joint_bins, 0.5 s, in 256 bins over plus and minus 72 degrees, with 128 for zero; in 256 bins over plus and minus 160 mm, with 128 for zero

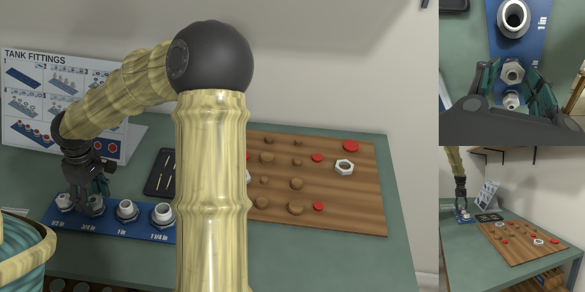R joints 139 -2 47 106 -37 -49 172, 600 167 61, -1 2 -100, -96 28 1, 55. Torso joints 509. Base. Camera -39 -262 869, 73 11 -67, 14 -99 -1

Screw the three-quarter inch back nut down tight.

121 133 135 128 114 121 92 127 128 128 128 128
